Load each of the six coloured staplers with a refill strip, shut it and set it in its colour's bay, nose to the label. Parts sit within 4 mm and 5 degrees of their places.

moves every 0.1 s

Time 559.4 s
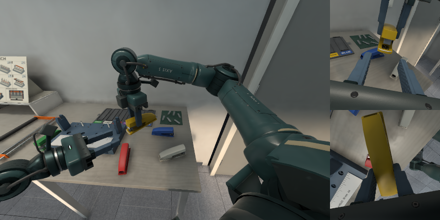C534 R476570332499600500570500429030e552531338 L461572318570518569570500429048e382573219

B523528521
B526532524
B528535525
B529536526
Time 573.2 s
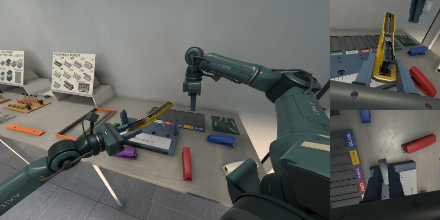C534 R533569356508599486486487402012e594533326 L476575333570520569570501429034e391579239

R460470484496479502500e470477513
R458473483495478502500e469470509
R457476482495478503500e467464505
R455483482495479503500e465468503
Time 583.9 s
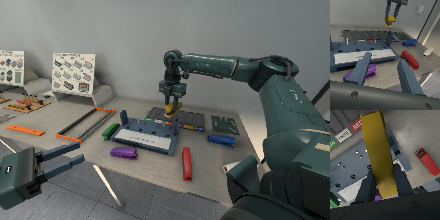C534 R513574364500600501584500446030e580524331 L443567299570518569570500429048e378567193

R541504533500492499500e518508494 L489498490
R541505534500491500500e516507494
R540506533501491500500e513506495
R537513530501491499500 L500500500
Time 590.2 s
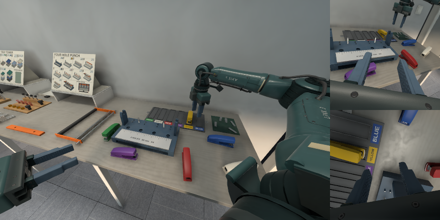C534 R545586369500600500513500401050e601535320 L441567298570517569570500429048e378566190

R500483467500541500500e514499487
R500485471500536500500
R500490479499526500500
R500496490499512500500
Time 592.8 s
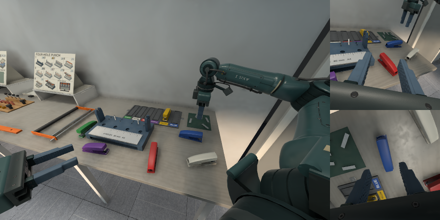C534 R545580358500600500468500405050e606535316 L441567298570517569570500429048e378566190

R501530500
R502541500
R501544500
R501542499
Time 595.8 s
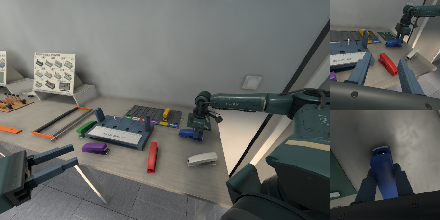C534 R546612358500600500467500406030e606542316 L441567298570517569570500429048e378566189

R479460491500518501500e494488505
R469463488500526500500e486486512
R463468486500532499500
R460470485500535500500
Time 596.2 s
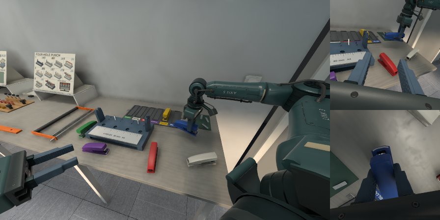C534 R534597354500600500436500423030e601536320 L441567298570517569570500429048e378566190

R459472485500536501500
R459472485500537501500
R459473485500536500500
R458474484500537500500e466477514 L505501505
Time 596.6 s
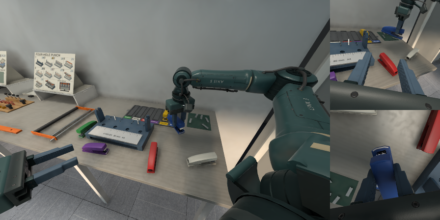C534 R517585347500600500406500466030e589529328 L441567298570517569570500429048e378566190

R457476484500537501500e464476512 L514503514
R456478484500537501500e462478510 L522504522
R455482483499537501500e459481509 L528506527
R454485482499537501500e457481506 L531506530
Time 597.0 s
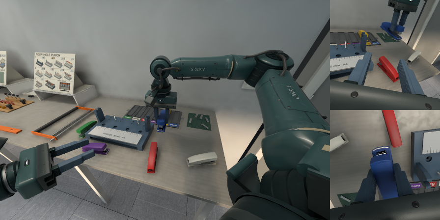C534 R498576340500600500402500520030e573520332 L450569307570517569570500429048e378569202

R453487482500536500500e456481503 L531506531
R456490483500534500500e457484501 L529506529
R460492485500531500500e461485498 L526506525
R471494490500522501500e472489497 L519504518
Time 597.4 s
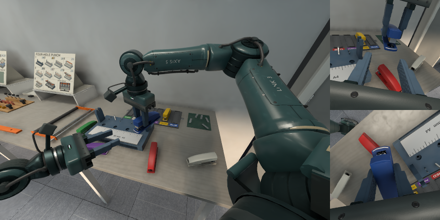C534 R479571333500600500424500564030e555512333 L462571319570517569570500429048e380571220

R487497495500511501500e487496498 L509502508
R498499499
hold
hold
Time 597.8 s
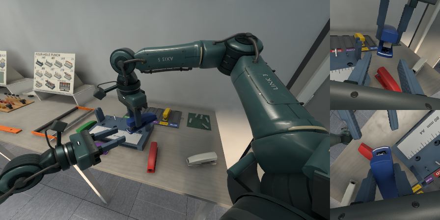C534 R476570332499600500430500572030e552511332 L464571321570517569570500429048e381571223

hold
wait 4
R500500499501500499500 L508501508499500501500
L516502516499500502500
L521503520499501502500
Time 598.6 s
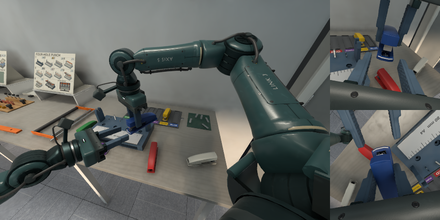C534 R476571332500600500430500572030e551511332 L468572324570519569570500429048e383572228

L521504520
L520505519
L518505517
L511503510
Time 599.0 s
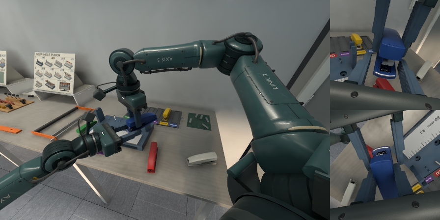C534 R476571332500600500430500572030e551511332 L476574332570520568569501428048e389576239

hold
R500499500 L499500500
hold
R501500500500500500506 L500500500500500500472
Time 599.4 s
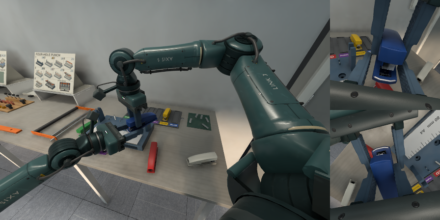C534 R476571332500600500430500572030e551511332 L477574333570520568570500428048e390577240

hold
R500499500
hold
hold
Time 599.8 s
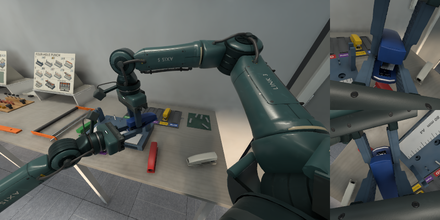C534 R476571332500600500430499572030e551511332 L477574333570520568570500428034e390577240

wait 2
R501496500
R502491502
R504485504
R507481506
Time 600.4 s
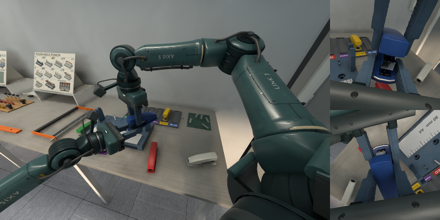C534 R477568333499600500430499572030e552510332 L477574333570519568570500428034e390577240

R510479508
R513479511
R516480515
R518483517
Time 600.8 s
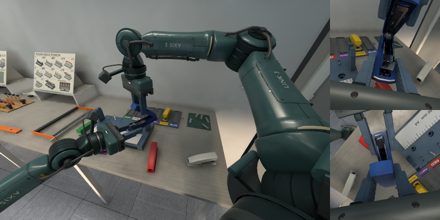C534 R481559337499600500430499572031e557508331 L477574333570520568570501428034e390577240

R520487519
R521490521
R522495522
R523500522501500499500
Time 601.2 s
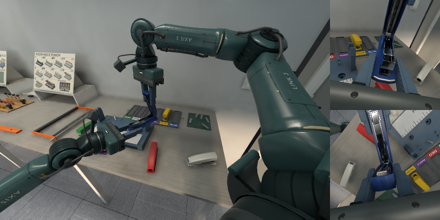C534 R490555346498600499430499571030e564510330 L477574333570520568570500428034e390577240

R523506522
R522510522500500499500
R520514520497500502500
R518518518493500507500
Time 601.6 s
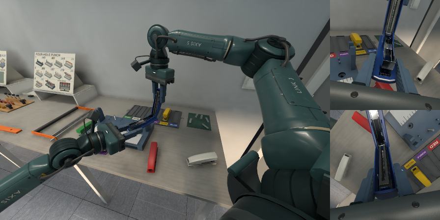C534 R498558354496600497430499571030e571514331 L477575333570521568570500428034e390577240

R515520515486500514500
R512521512480499519500
R508521509479499521500e519527501
R506521506480500520500
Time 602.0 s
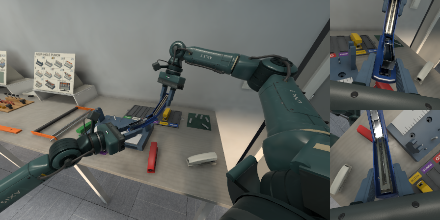C534 R503566359470591472430499571031e580526331 L477575333570521568570500428034e390577240

R503518503482500518500
R502517502484499516500
R500515501487499513500
R499513499489500510500
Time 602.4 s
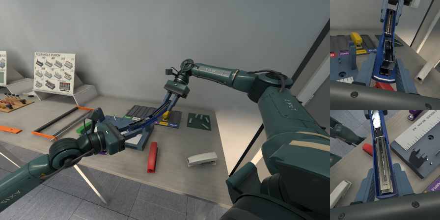C534 R504573360450572452430499572030e584535332 L477575333570522568570500428034e390577240

R499508499494500505500 L500497499502500499500
hold
hold
hold
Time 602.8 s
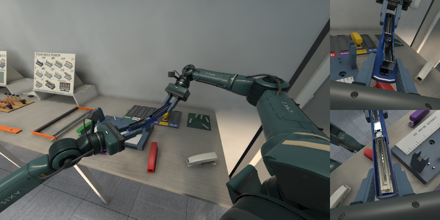C534 R504575359446566448430499572030e584538332 L477575333570522568570500429034e390577240

hold
L500496500
hold
L500496499
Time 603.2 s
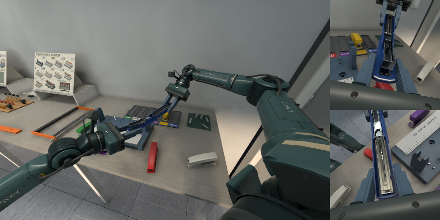C534 R504575360446566448430499572030e584538332 L477575333570521568570500429034e390576240

hold
hold
hold
R500502500500499499510
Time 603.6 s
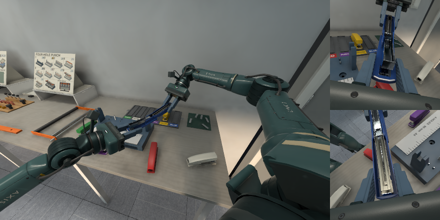C534 R504575359446566448430499572030e584538332 L477574333570521569570500429034e390577240

hold
hold
R499500499
R503495503
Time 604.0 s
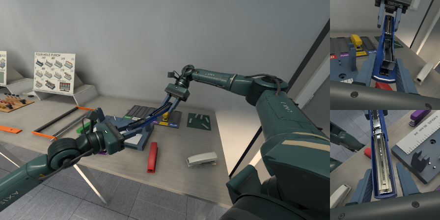C534 R504575359447567448430500571040e583538332 L477574333570520569570501428034e390577240

R511486511
R518475517
R519466517
R522471517504498499500
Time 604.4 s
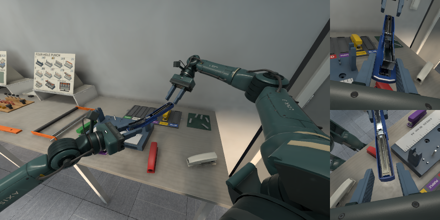C534 R511564366447567448430499571040e582535332 L477574333570520569570501428034e390577240

R531493519510495498500
R538515520515492497500
R540529520516490496500
R539535519516489495500
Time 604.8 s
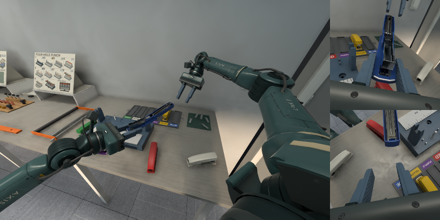C534 R527570375456579457421489560040e584534331 L477574333570520569570501428034e390577240

R537537518516489495500e510504496
R537537519516489495500e511503494
R537536519516488494500
R538537519515488494500
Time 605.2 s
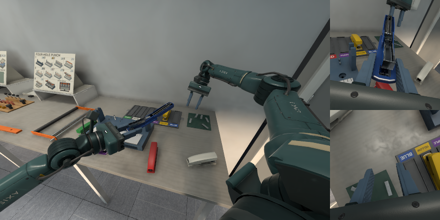C534 R543586383470591470411484542040e588536330 L477574333570520569570501428034e390577240

R538537520514487493500
R539536520514487493500
R538536520514487493500
R537535519513487492500
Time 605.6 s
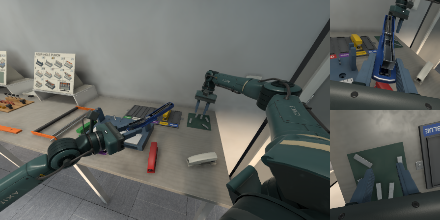C534 R559601391484597484403487521040e591540328 L477574333570520569570501428034e390577240

R538535519513487491500
R536534519512488491500
R533530517510489492500
R524522513507491494500
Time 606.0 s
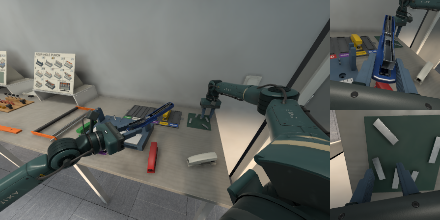C534 R574615398498600498400498502040e592544328 L477574333570520569570501428034e390577240

R512511506
R503502501502499499500
hold
hold
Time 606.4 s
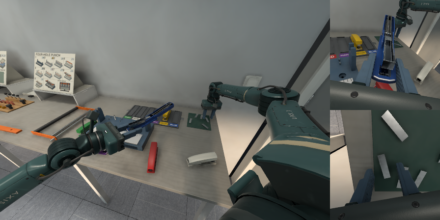C534 R576616399500600500400500499040e593545327 L477574333570520569570501428034e390577240

hold
R499500500500500500483
hold
R500500500
hold
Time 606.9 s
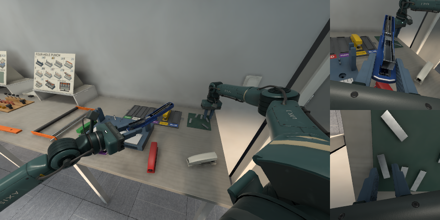C534 R576616399500600500400500499023e593545327 L477574333570520569570501428034e390577240

R500501500499500500500
R500504499498499499500
R500507499498499498500
R500509499498499499500
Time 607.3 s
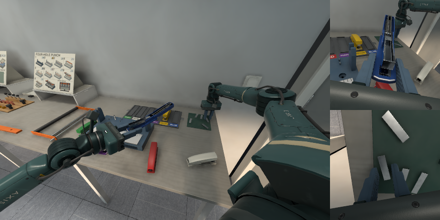C534 R576618399501600498400501498023e591545328 L477574333570520569570501428034e390577240

R500509499
hold
R500502500
hold
hold
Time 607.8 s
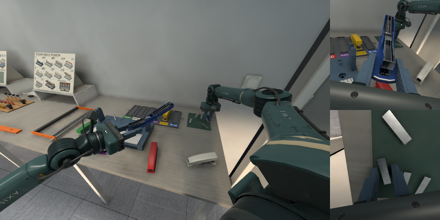C534 R576620399501600497400501498023e590547329 L477574333570520569570501428034e390577240

hold
R500500500500500499484
hold
hold
hold
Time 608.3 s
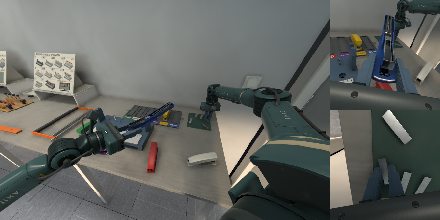C534 R576620399502600497400502498012e590546329 L477574333570520569570501428034e390577240

hold
R500500500500500500495
R497493498499497500500
R492480494499493500500
R483468488499487500500
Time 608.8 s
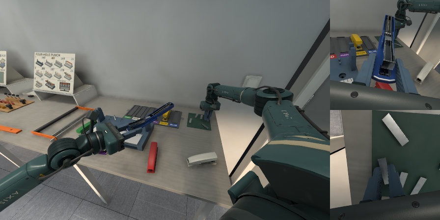C534 R574617398502600496400502493012e591545328 L477574333570520568570500428034e390577240

R475464482498480500500e509483494 L500499500
R469464478497476500500
R467464477497474500500
R466464477496474500500
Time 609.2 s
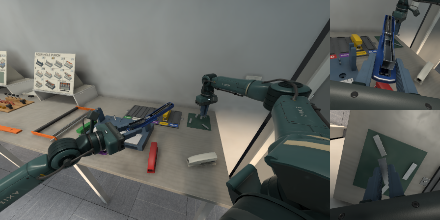C534 R562602389504600494408501461012e595539326 L477574333570520568570500428034e390577240

R466463477496474501500
R466464477496474501500
R466464477496474501500
R466464477496474501500
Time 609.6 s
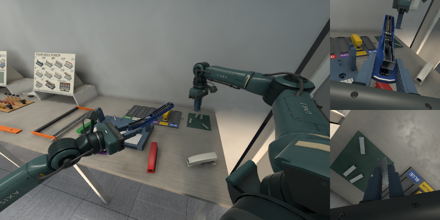C534 R548586380506599491429497429012e592534327 L477574333570520569570501428034e390577240

R466464477496474502500e486484506
R466464476495474502500
R466464476495474502500
R465467476495473502500
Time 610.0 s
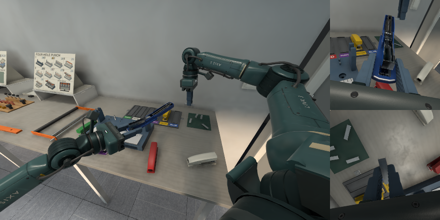C534 R533571370507599487461491408012e586528329 L477574333570520569570501428034e390577240

R462471475495473502500e477482506
R460478473495473503500e474475504
R457485471495473503500e474476502
R456491470495474503500e471484504
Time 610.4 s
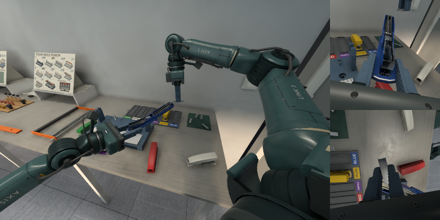C534 R516561359510598484501483401012e575519331 L477574333570520569570501428034e390577240

R455496470495474504500e469492506
R455501470495475504500e468497507
R455503470494475504500e465498506
R455504469494475504500
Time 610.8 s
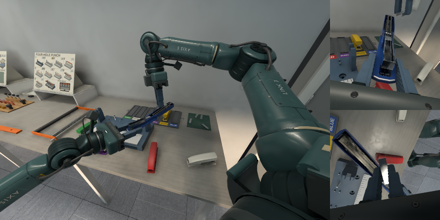C534 R497561346512597480538477410012e561516334 L477574333570520569570501428034e390577240

R455504470494475505500
R460508473495477505500
R469516479496483504500
R481517487498489502500
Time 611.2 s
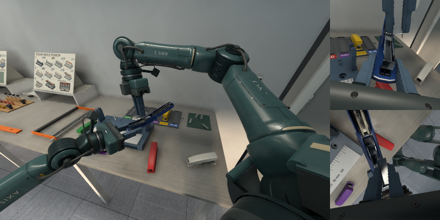C534 R480564334513596477566474429012e547518335 L477574333570520569570501428034e390577240

R492510495499495501500
R498502499
hold
hold
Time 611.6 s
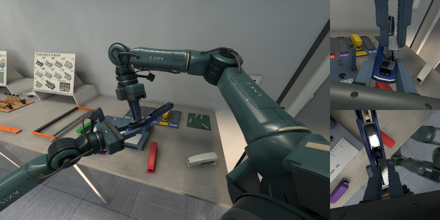C534 R478567333513596477569474432012e545520335 L477574333570520569570501428034e390577240

hold
R502501503
R504503506500501500500
R503505505
R501505502
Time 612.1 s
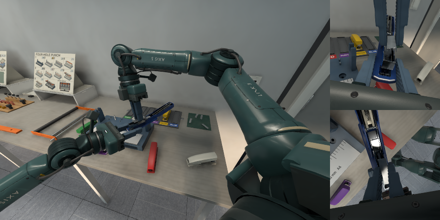C534 R479568334513596477569474432012e546520336 L477574333570520569570501428034e390577240

R500504500
R500502500
R499501502
R498501503501500501500
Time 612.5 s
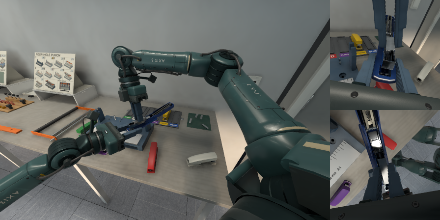C534 R479569335513596477569474432012e546521336 L477574333570521569570500429034e390577240

R498501502505501506500
R499501500510501510500
R500501500513502512500e525493498
R500502500512502512500
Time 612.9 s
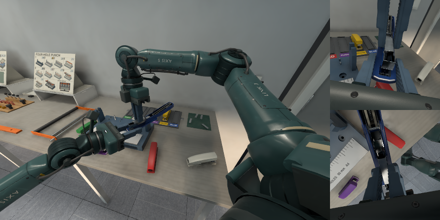C534 R478569335501599489570491429012e552520336 L476574333570520569570500429034e390576240

R500501500507501507500
R501501499
hold
hold
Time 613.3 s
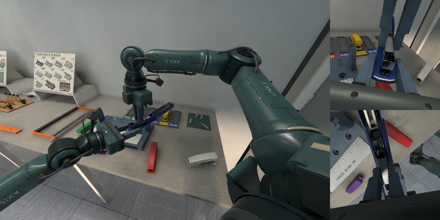C534 R479569335495600495570500428012e556519335 L477574333570520568570500428034e390577240

R500501500500500500500
hold
hold
R500501500500500500534
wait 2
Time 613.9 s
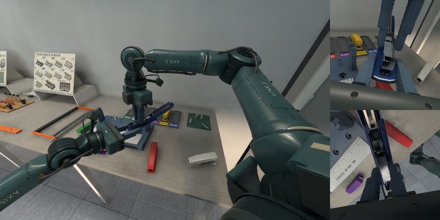C534 R478570335495600495570500428023e556519335 L477574333570520569570500429034e390577240

hold
hold
hold
hold
hold
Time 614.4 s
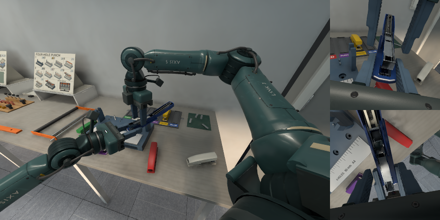C534 R478570335495600495570500428046e556519335 L477574333570520568570501428034e390577240

R504498504
R512496511501500500500
R521498520501500499500
R528503527502500498500
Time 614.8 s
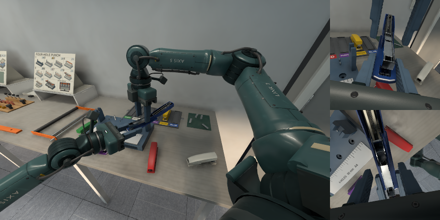C534 R483569339495600496570500428046e561520335 L477574333570520569570501428034e390577240

R532508531502500498500
R533509531502500498500
R531509530
R528509527501500498500e519504496
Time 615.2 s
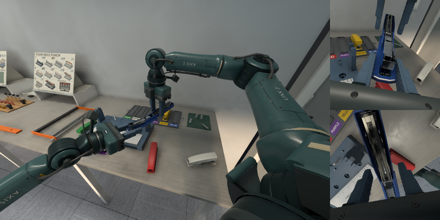C534 R497572352498600498570500428046e570524334 L477574333570520569570501428034e390577240

R525509524
R521508520
R515507514
R507503507
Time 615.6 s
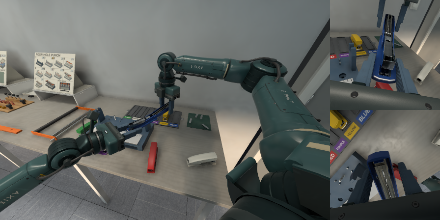C534 R506576361499600498570500428046e576526333 L477574333570520569570501428034e390577240

R501500501501500500500
hold
hold
hold
